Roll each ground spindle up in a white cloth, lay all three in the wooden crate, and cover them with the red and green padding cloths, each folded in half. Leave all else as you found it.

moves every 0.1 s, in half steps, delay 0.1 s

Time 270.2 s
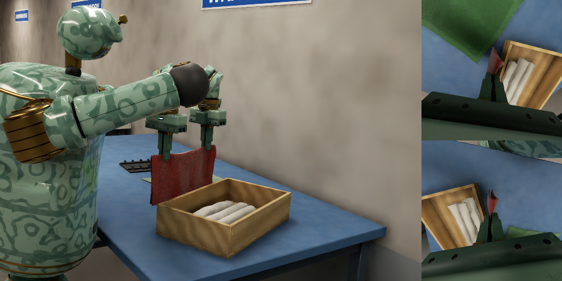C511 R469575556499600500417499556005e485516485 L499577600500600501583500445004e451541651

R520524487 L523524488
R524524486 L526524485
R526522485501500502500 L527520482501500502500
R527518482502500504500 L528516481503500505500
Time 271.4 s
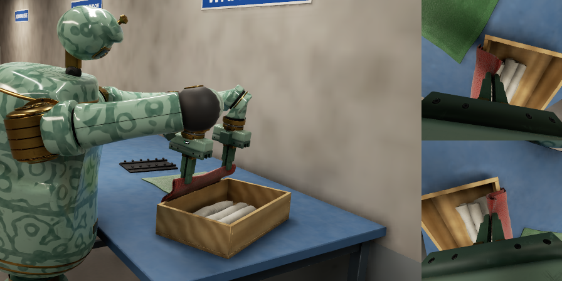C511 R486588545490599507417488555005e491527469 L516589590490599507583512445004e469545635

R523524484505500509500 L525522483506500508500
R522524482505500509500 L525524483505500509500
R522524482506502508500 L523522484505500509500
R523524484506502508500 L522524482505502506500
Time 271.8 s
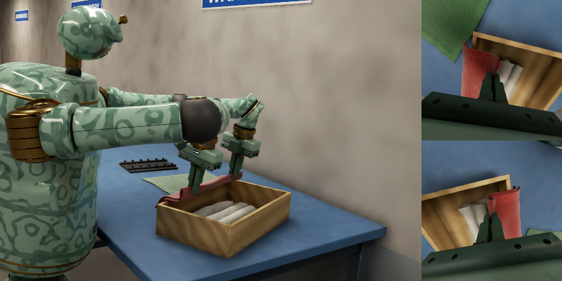C511 R491593542484598511418481554005e492533464 L521595586483598510582520446004e475547627

R523524484506500508500 L522522482505502506500
R523522484506500508500 L523524484505500506500
R522522482506500508500 L523522484506500508500
R524524481505500509500 L525522483506500508500
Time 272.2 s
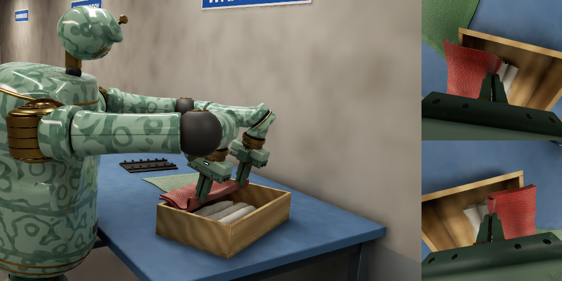C511 R497598538478596515420474554005e492538460 L526600583478596514580526446004e480549618

R523524484505500509500 L525522483505500506500
R523522484505500506500 L525524483505500506500
R523522484505500506500 L523522484505500506500
R520520483505500506500 L520520483505500506500
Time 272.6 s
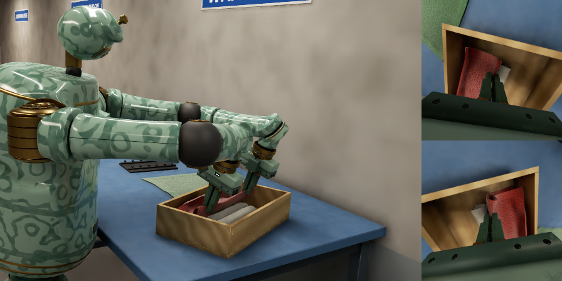C511 R502603535473595518421467552005e492542457 L531605579472594518579533448004e484551606

R520518486504500507500 L520518486505500504500
R514514488503500505500 L517512489504500503500
R510510493502500504500 L512508492504502503500
L504504495
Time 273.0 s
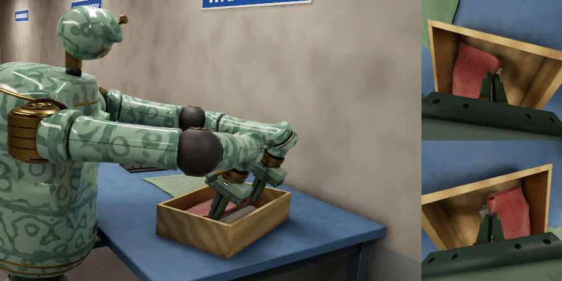C511 R505606532469593520423463551005e492545456 L535608577469593520577537448004e486552596

hold
hold
hold
R506502495505500504500 L507504496502498504500
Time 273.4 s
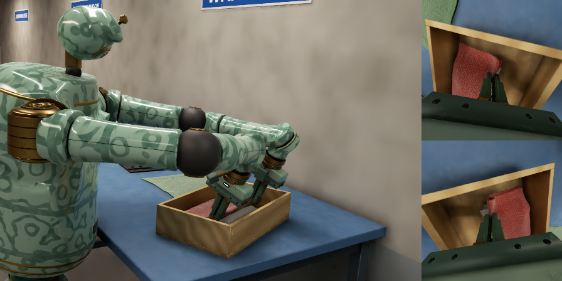C511 R505606532469593520423463551005e492545456 L535608577469593521577537448004e486552595

R511506490505500506500 L510506493505498506500
R507506492505502504500 L507504492
L501500497503500501500
R498498501
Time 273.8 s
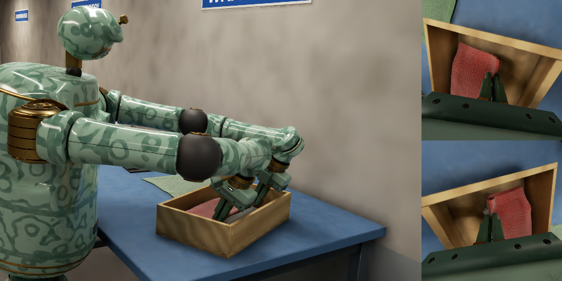C511 R507607531467591523424459551005e492547455 L537609575466591523576541450004e487552586

hold
hold
L500498500
hold
